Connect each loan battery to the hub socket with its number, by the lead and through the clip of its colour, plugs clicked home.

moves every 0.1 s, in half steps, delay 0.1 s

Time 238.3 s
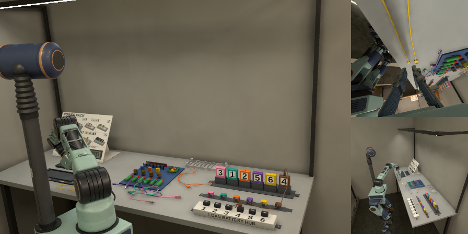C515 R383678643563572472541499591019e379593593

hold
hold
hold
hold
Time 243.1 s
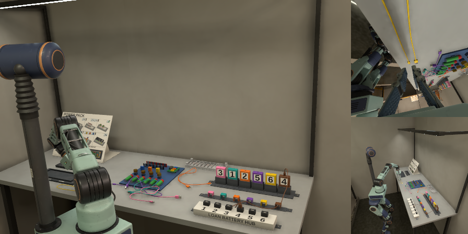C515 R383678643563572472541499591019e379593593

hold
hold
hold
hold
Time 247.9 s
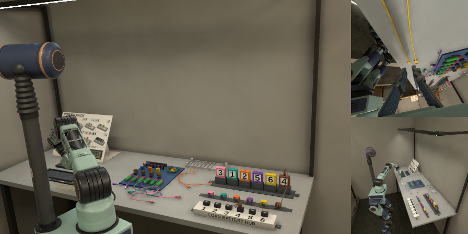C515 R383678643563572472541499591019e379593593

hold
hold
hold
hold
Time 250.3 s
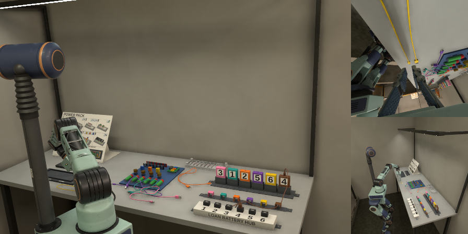C515 R386681642566568469542500591019e378597594

R525532487495500488500
R515522492
R507514498
R503514500
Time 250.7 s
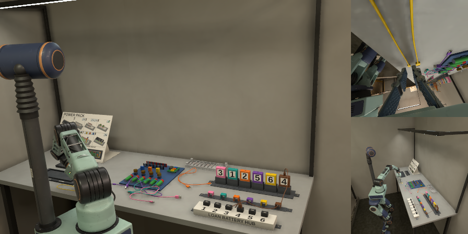C515 R391687639571562467543499590019e378601595

R500512500
R498508499
hold
R500506500
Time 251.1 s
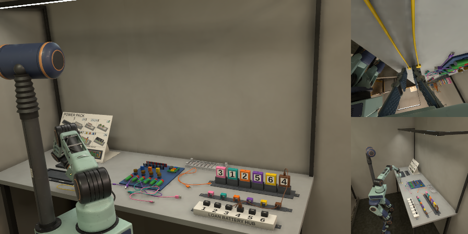C515 R391689639571562467543499590019e378602596

hold
hold
R499504502500500500497
R499502502
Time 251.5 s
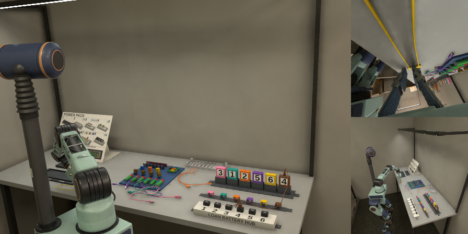C515 R391689639571562467543499590019e378603596

R497500503
hold
hold
R500502500500500500484
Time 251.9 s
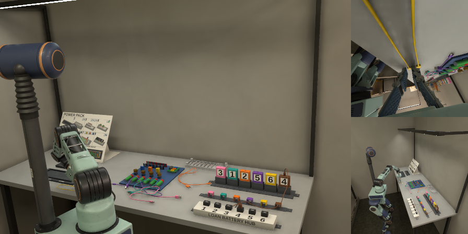C515 R391689640571562467543499590016e378603596

hold
hold
hold
R500500500
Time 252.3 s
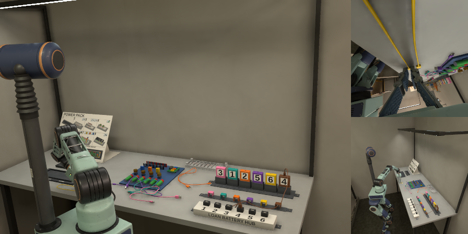C515 R391689639571562467543500590009e377603596

hold
hold
hold
hold
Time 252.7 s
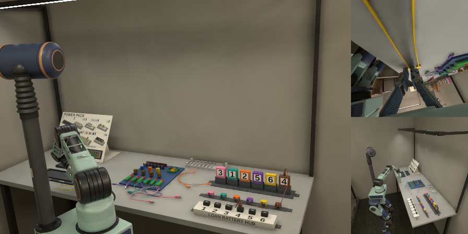C515 R391689639571562467543499590009e377603596

hold
R500492500
R500480500
R507460498
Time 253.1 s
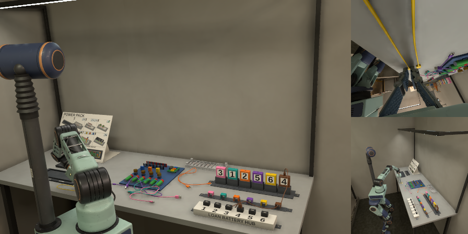C515 R391688639571562467543499590009e378602595

R518440497
R535420496498498499500
R552406492498496496500
R567396490497494495500
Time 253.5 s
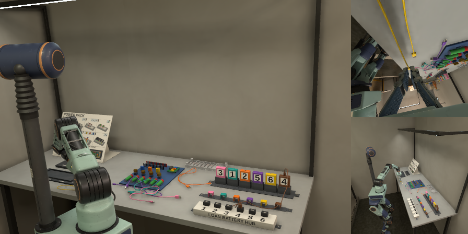C515 R396674639572562468541499591009e382587592

R574394488497494492500
R580394485495492485500
R581400478493488475500
R579406474492484467500
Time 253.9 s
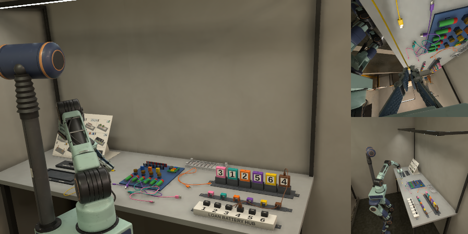C515 R413651635578555471536499593009e388570584

R580408469490482462500
R581410468490482460500e497458458
R583412469490482457500
R581412468490482457500
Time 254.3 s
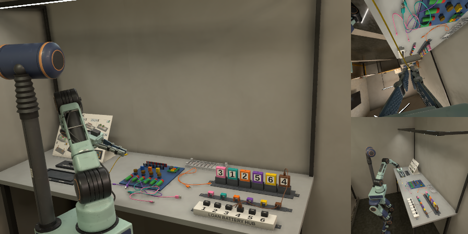C515 R431631628593529479522497597009e389560574

R583414466492484461500
R584412467494492471500
R584412467496500483500
R584410467498508496500
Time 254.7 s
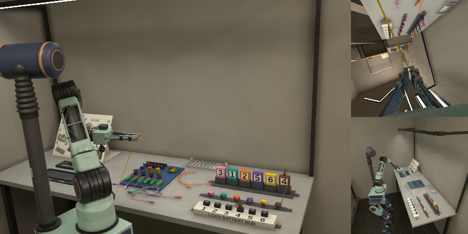C515 R450612621599505487513498599009e396550564

R587406464502516507500
R587404464504520514500
R584408465502520515500
R587408464504520514500
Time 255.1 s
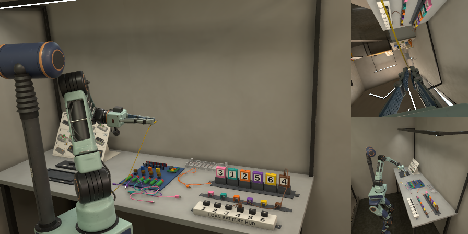C515 R469591613596512475525498597009e409541552

R590410464504520511500
R595416464505518507500
R600424462506516502500
R608430459504514498500
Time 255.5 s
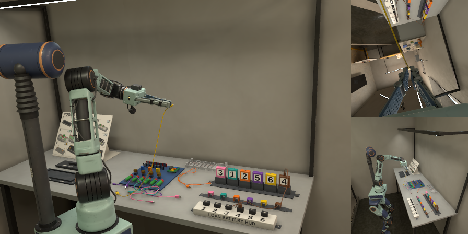C515 R489572605590521462540498592009e417539546

R615440457504512495500
R612464463505508497500
R603498473504502501500
R594540487502494510500
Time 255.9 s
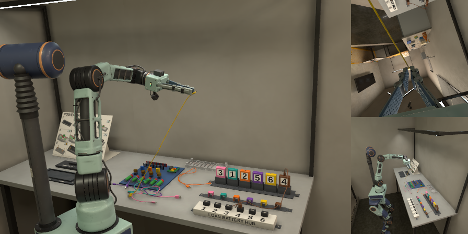C515 R514562596586523455548494588009e422539547

R588574497501486514500
R588596503501482517500e514506512
R584604504503482518500
R583608506503480521500
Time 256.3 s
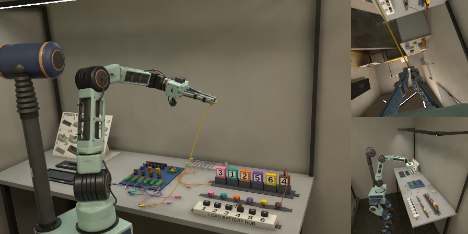C515 R534578594587532462541498591009e426540550

R581608502504478522500
R576612498506476524500
R569614497506472527500
R568618496506470527500
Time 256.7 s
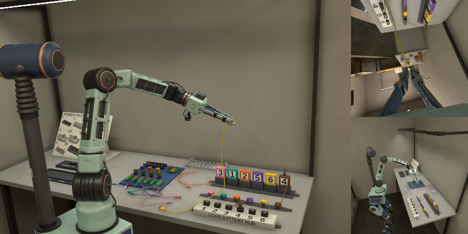C515 R552600594585547476526502597009e433542553

R566616494509470526500
R563622492509470524500
R557624489510472522500
R550628485511474518500
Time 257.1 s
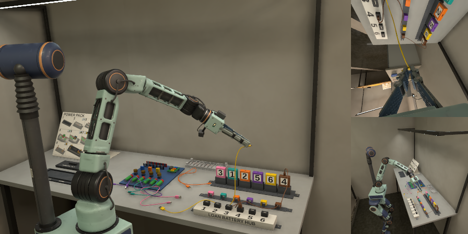C515 R567625592579562496505500600009e445545555

R547628483511474512500
R538620480509466508500
R530610481506456502500
R520598480503442497500e575540496
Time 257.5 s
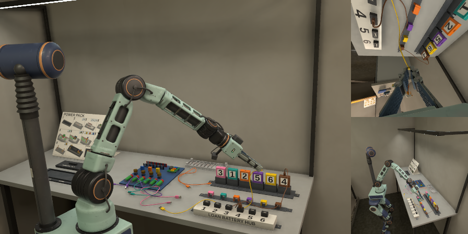C515 R577650588572567517483494598009e461553556

R513592482500432494500e585548484
R513586479499430492500e596560475
R516582479499432492500
R527574478500448494500
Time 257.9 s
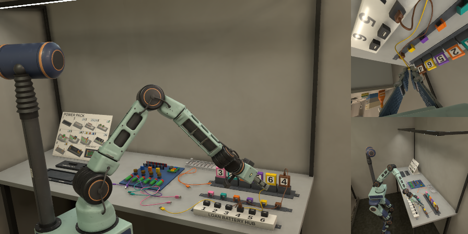C515 R582669583560563549438498579009e481565552

R537566476500466497500
R534546482500484497500
R526528486
R514512493500500500500
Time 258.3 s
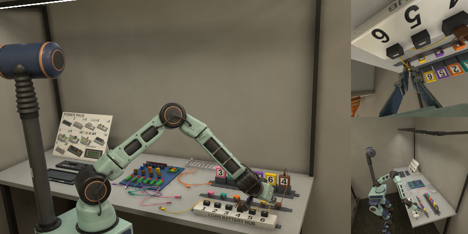C515 R590680578549562561422500563009e493578548

hold
hold
hold
hold
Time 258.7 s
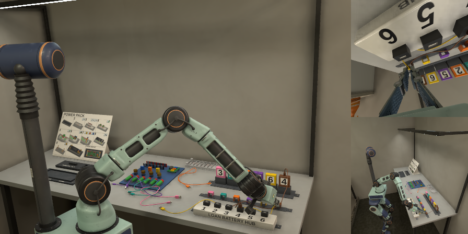C515 R591681578549562561422500563009e493579547

hold
hold
hold
R499500502
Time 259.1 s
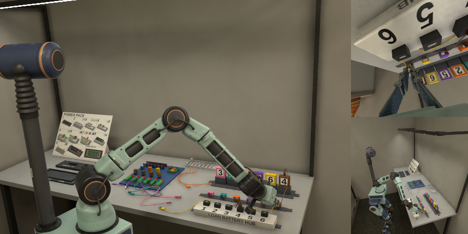C515 R591681578549562561422500563009e493579548

hold
hold
hold
hold
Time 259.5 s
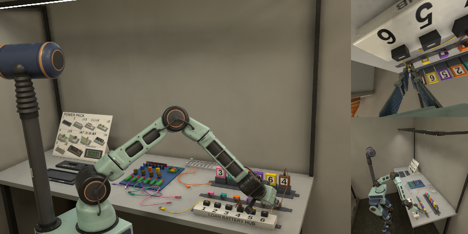C515 R591681578549562561422500563009e493579548

hold
hold
hold
hold
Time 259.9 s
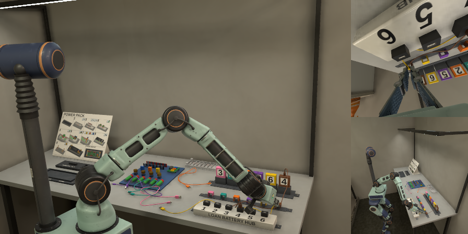C515 R591681578549562561422500563009e493579548

hold
hold
hold
hold
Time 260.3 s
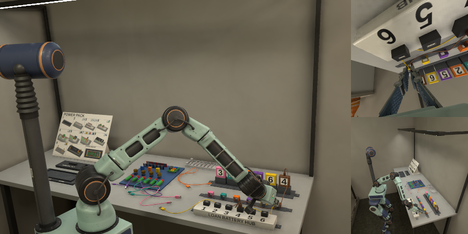C515 R591681578549562561422500563009e493579548

hold
hold
hold
hold
